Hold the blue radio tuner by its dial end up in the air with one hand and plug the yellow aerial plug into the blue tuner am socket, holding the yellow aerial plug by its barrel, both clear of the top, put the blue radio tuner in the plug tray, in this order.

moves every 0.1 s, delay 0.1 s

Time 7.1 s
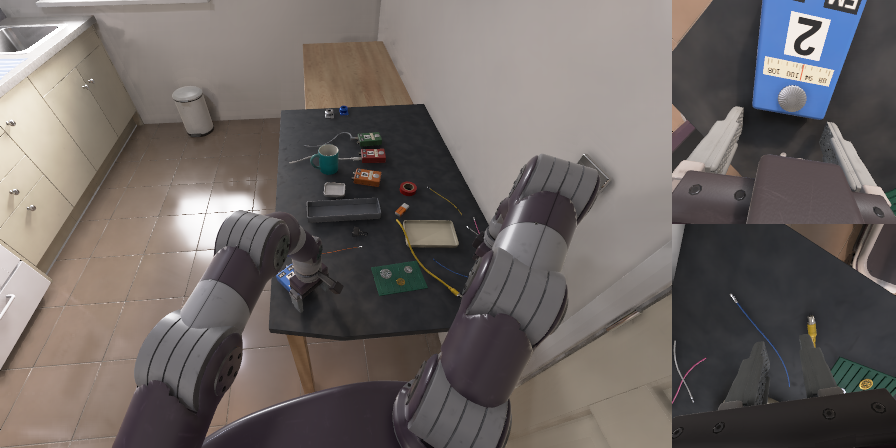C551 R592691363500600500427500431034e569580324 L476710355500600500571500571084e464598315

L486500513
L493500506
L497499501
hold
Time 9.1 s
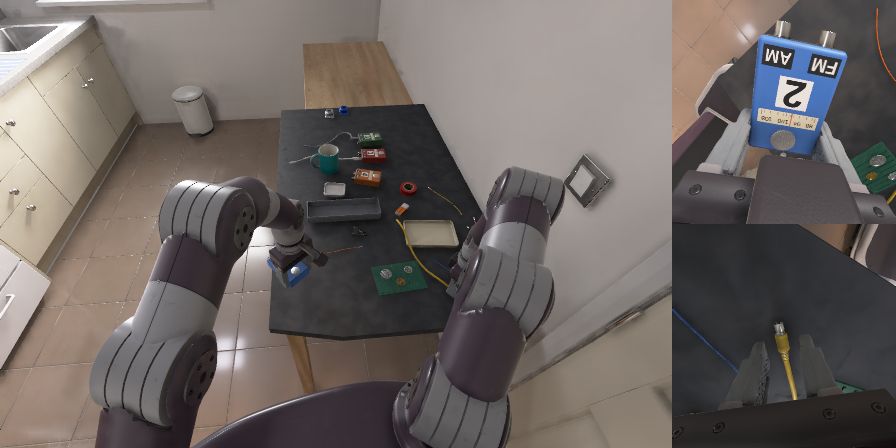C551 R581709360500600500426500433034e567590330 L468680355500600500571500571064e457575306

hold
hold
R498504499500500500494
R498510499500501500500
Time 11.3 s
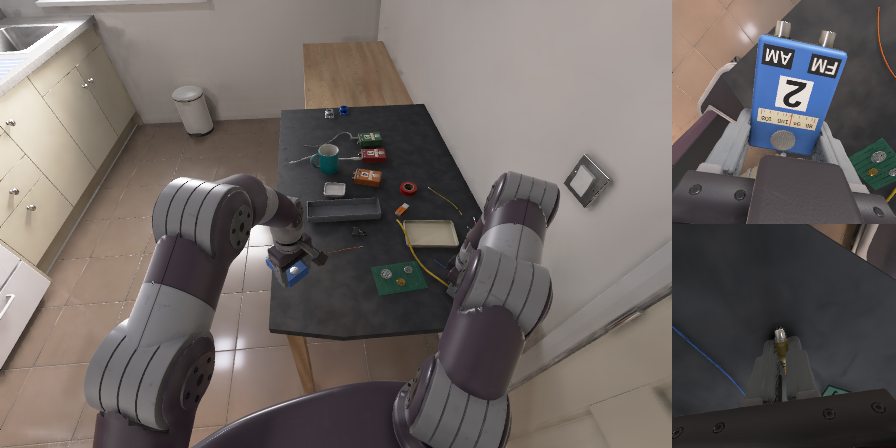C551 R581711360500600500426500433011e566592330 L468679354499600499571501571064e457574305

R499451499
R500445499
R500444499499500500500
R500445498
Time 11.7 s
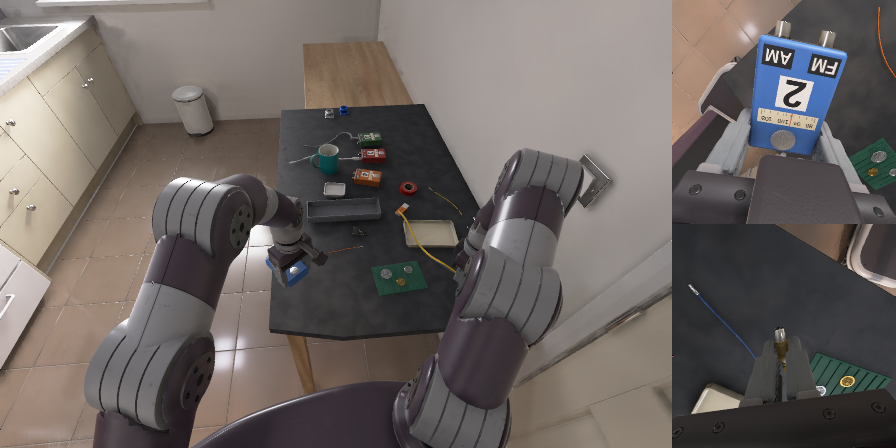C551 R581691360500600501426501433011e563576324 L468679354499600499571501571064e457574305

R499446499
R499452499
R499461498
R500477499
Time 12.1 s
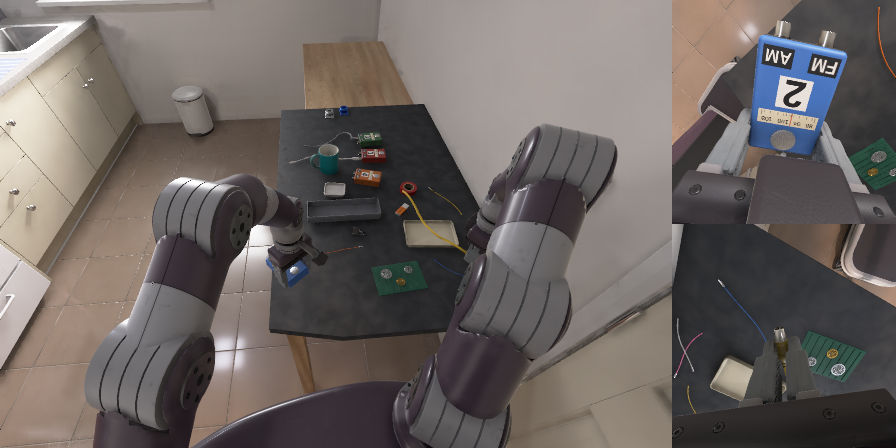C551 R581669360500600500426500433011e558563315 L468679354499600500571501571064e457574306

R500492499
hold
hold
hold
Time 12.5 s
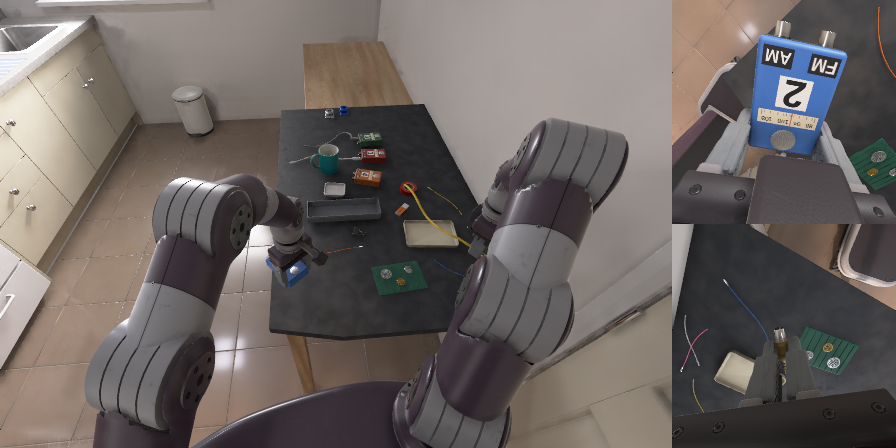C551 R581663360500600500426500433011e557560313 L468679354499600500571501571064e457574305

hold
hold
hold
hold
R490498499501506499500 L500498500504507499500
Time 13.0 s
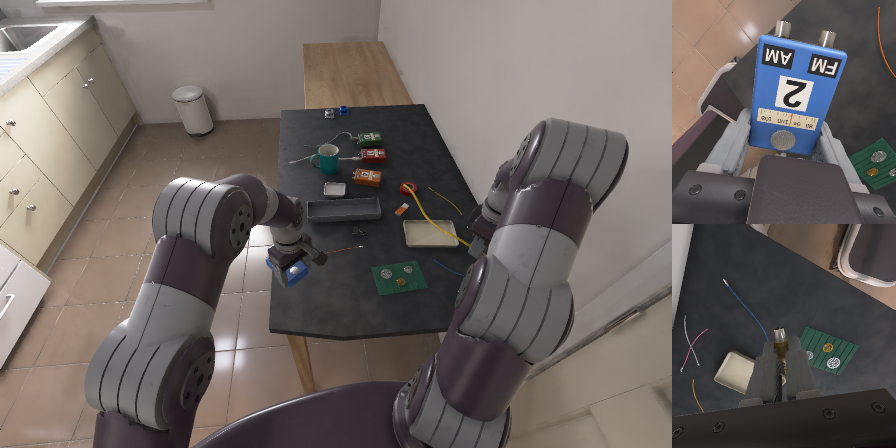C551 R581663360500600500426500433011e557560313 L468679354499600500571501571064e457574305

R479498499501512499500 L501497500507514499500
R475498499501514500500 L502496499508517499500
R476498498500514500500 L502497499507517499500
R476499498500514500500 L502497500507516500500
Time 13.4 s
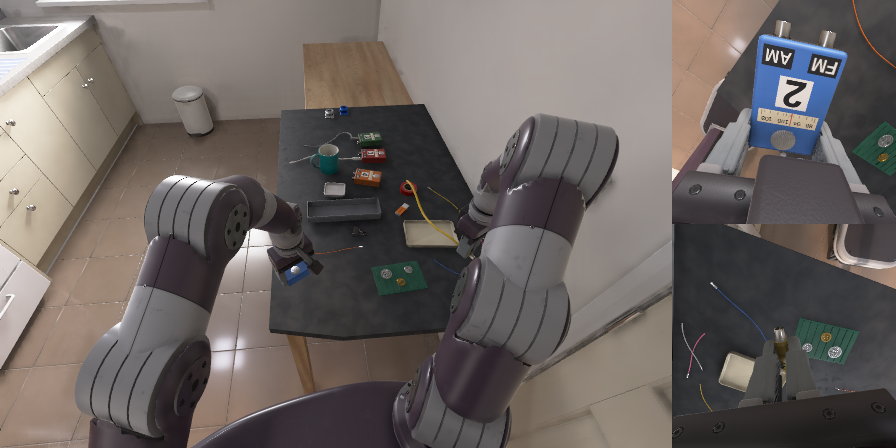C551 R573663360501600501415501447011e554558312 L469678355502600509584494554064e457571303

R476499499501514500500 L502497500508516501500
R476499498501514500500 L502497499508516501500
R476498498501514500500 L502496498508516501500
R476498498501514500500 L502496498508516501500
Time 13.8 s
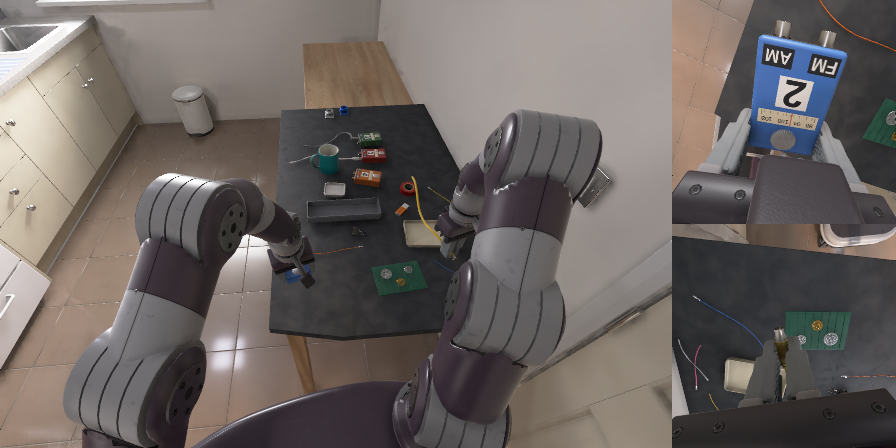C551 R562663360502600501406502467011e548557312 L471678355504598519595490531064e457569301

R475499497501514501500 L501497497508516501500
R476499497501514501500 L501497497508515502500
R476498497501514500500 L502496498509515503500
R476498497501514500500 L502497497509516503500
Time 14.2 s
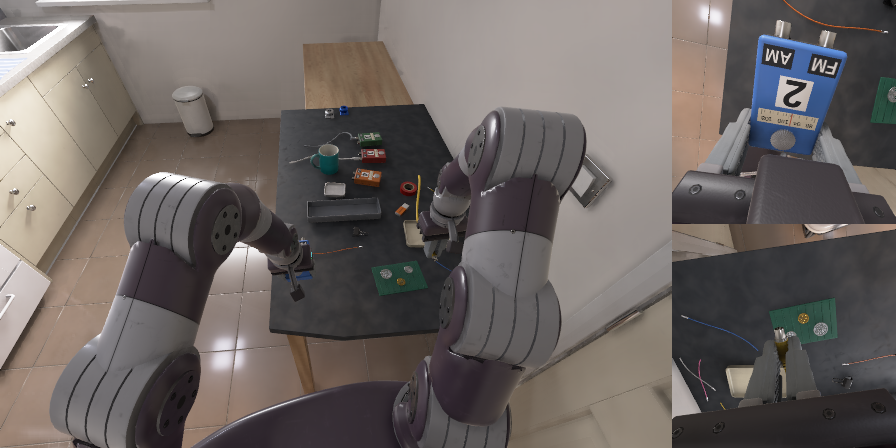C551 R552663359502600502401502488011e543555311 L472677354507595530599490506064e457566298

R476499496501514501500 L502497496508516503500
R476499496501514501500e495500499 L501496496508515504500e501495499
R476498497501514501500e489498499 L500496496509514504500e500497497
R475498497501514500500e489498499 L500497495510514505500e500499495
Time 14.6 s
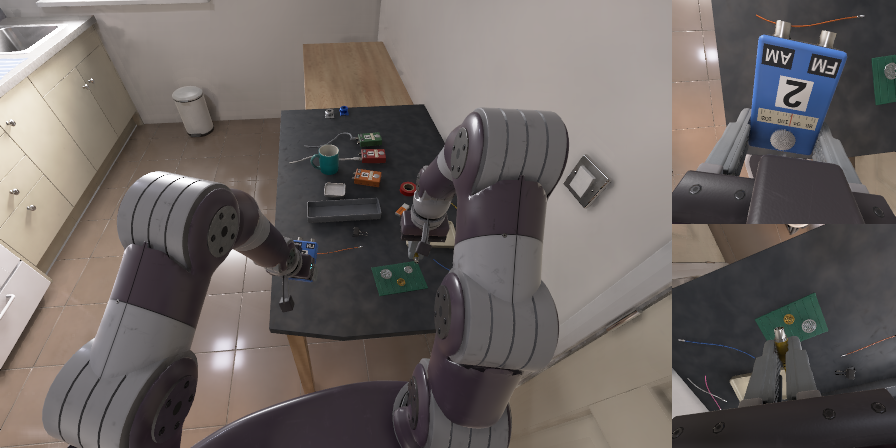C551 R542663358502600503400501510011e538555310 L473676353511591540598497481064e457565296

R476499495501514501500e489499498 L500497495509514505500e501499495
R476499495501514501500e489498498 L500496494509514505500e500499497
R476499495501514501500e489499498 L501496494510514505500e501499498
R476498496501514501500e489499497 L501496494510514506500e501500498
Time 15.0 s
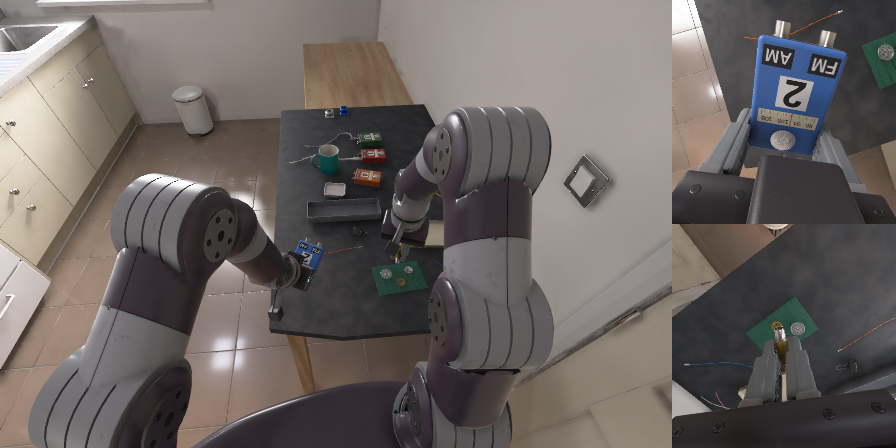C551 R531663357502600504405501531011e533553309 L473675352514586550591508460064e457564294

R476498495501514501500e489499497 L501496494509514507500e501500498
R477499495501514501500e489499498 L500496493509514507500
R477499495501514501500e490499498 L499496493510513507500
R477499494501514501500e490500497 L498497493510512507500
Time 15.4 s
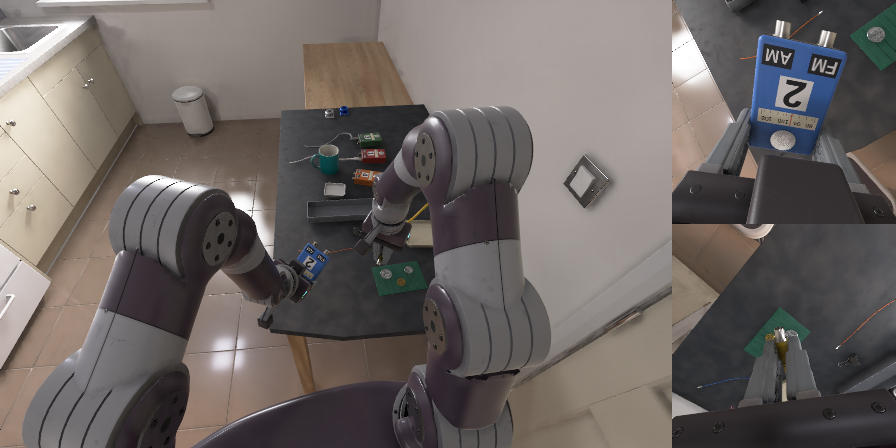C551 R521663355502600505414499551011e528553308 L474674349517579558579525444064e458563293

R477499494501514502500e490500497 L496496492511512508500
R476499494501514502500e491499497 L492496492512509509500
R476498494501514501500e489499498 L487495493512505510500
R477499494501514501500 L482496492512503512500
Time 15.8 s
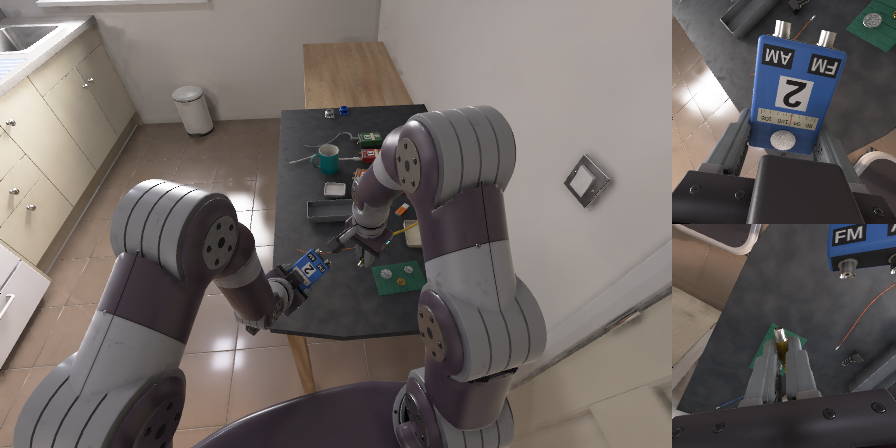C551 R511663353501600506427497569011e523552306 L471672347516571569565544439064e458564293

R478499494501514502500 L479496491512501514500
R478499494501514502500 L477496491511500515500
R477498494501514502500 L476496490510500515500
R477499493501514502500 L475496489509499516500
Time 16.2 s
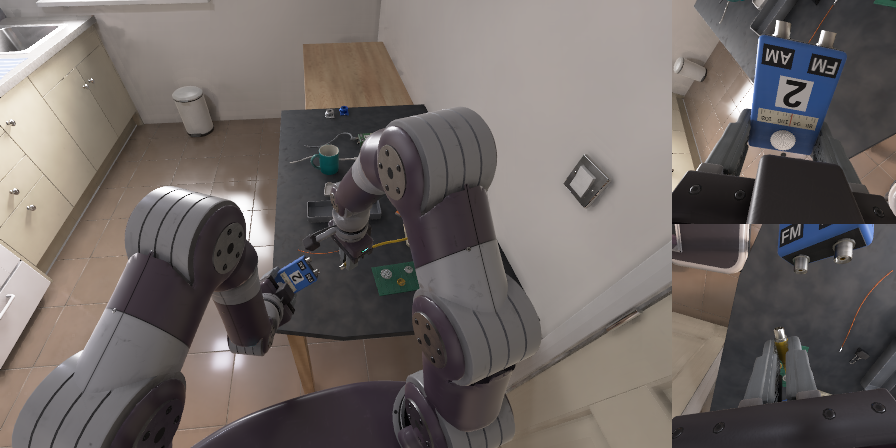C551 R501663350501600507444495583011e518552305 L462671343504561579552566446064e459567294

R478499493501514502500 L475495489509499517500
R478499493501514502500 L475495488508499517500
R477499492500513502500 L475496487506498517500
R475499492500511502500 L476496487506498517500
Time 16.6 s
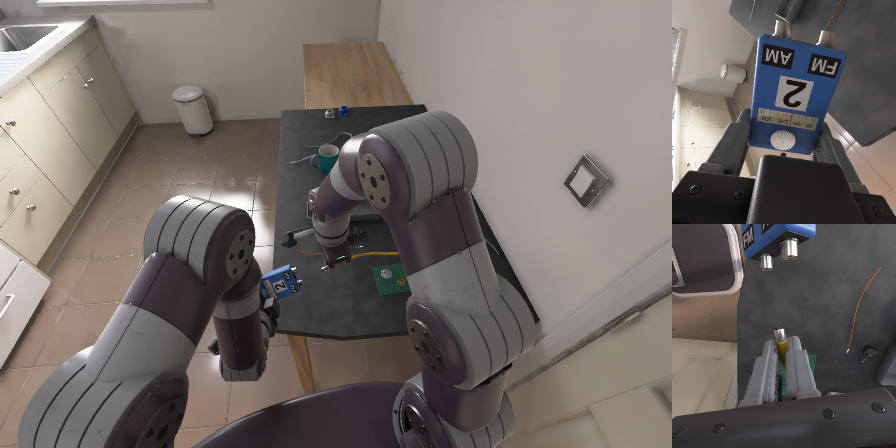C551 R491663348500600508463493593011e514553304 L451669338490550586533583455064e460572296

R474500492501509501500 L478496488506498516500
R475501492e493502498 L486498492504498510500e504514509
R478501493500501501500e489504499
R482500495e490503500
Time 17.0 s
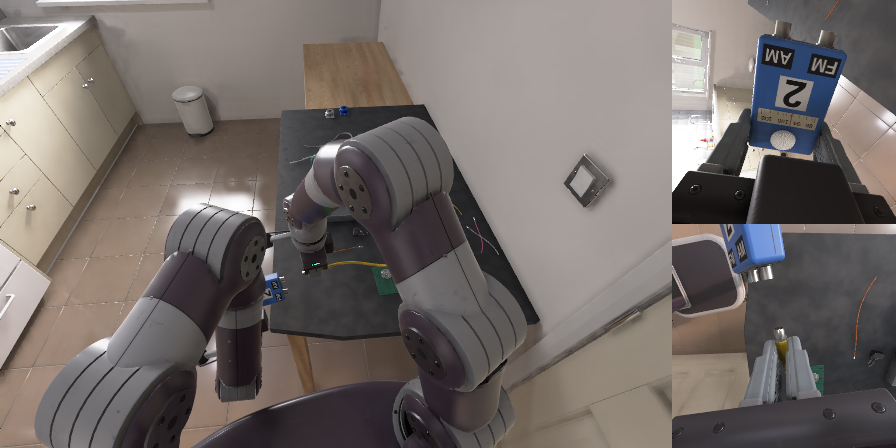C550 R480663345499600508473492596011e509554302 L444668335479542588518590461064e462578299

R487500496e492502500
R493500497
hold
R500499498
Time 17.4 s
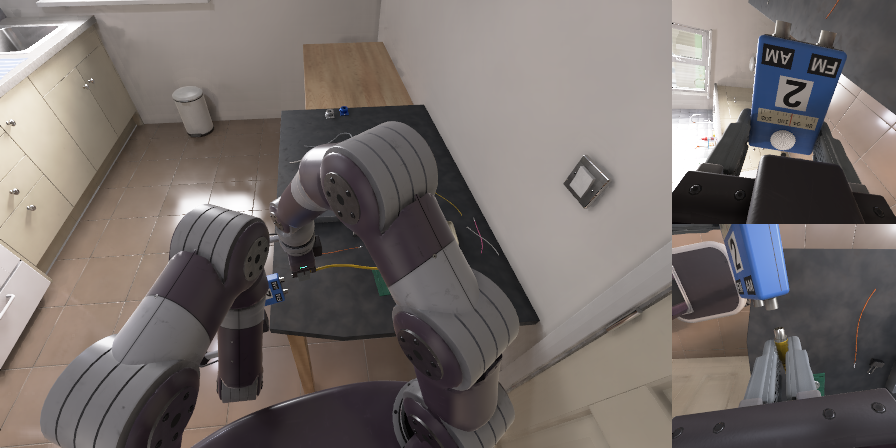C551 R475664343499600508473492596011e506555302 L444669335479542588518591462064e463579299

hold
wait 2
R497501498500499501500 L500499498500501500500
R493502497499497501500
R493501497499498501500 L500499499
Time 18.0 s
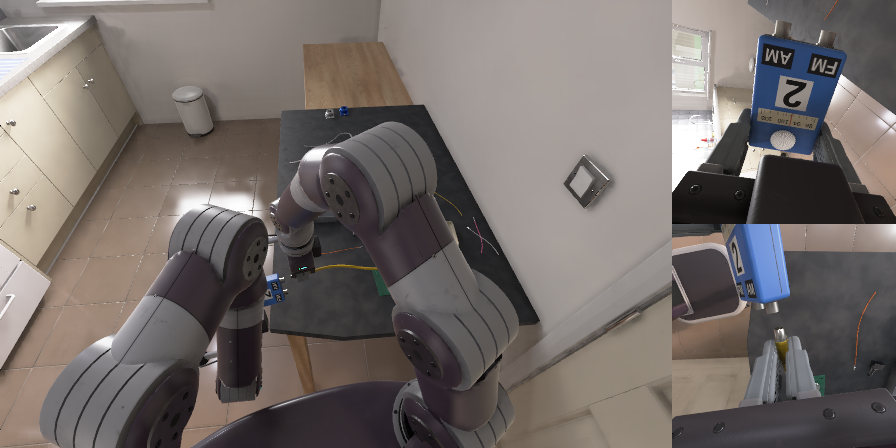C550 R474664343498600508472492596011e505555302 L444669334479542588518590461064e462579300

R496500498
R498499499
hold
hold
